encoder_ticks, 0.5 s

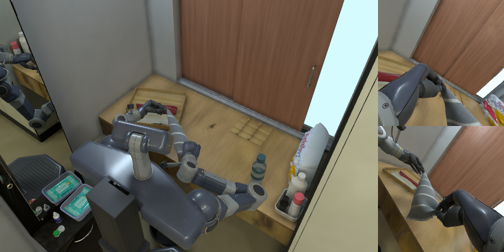R joints 12 64 -78 134 13 -96 64, 362 63 1045, 40 25 -88, 75 47 47, 0, tips 17 46 121, 22 59 126, 4 55 124, -13 51 122, -28 53 109. L joints 33 22 16 103 66 -77 20, 519 337 1047, 55 -79 -26, -83 -53 -16, 0, tips 10 -53 121, 19 -46 124, 4 -57 130, -13 -47 122, -28 -49 110. Torso joints 553. Base. Camera -413 -544 2235, 55 43 -72, 60 -80 -1
2188,2779,1161,3578,2197,954,2779,0,17,46,121,22,59,126,4,55,124,-13,51,122,-28,53,109,2421,2296,2231,3218,2800,1167,2274,0,10,-53,121,19,-46,124,4,-57,130,-13,-47,122,-28,-49,110,553,0,0,2048

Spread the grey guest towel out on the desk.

2187,2779,1161,3578,2197,953,2779,0,18,61,114,20,43,120,5,50,122,-13,51,122,-28,53,109,2421,2297,2231,3218,2800,1166,2274,0,18,-69,113,19,-37,120,5,-41,122,-13,-47,122,-28,-49,110,553,0,0,2048
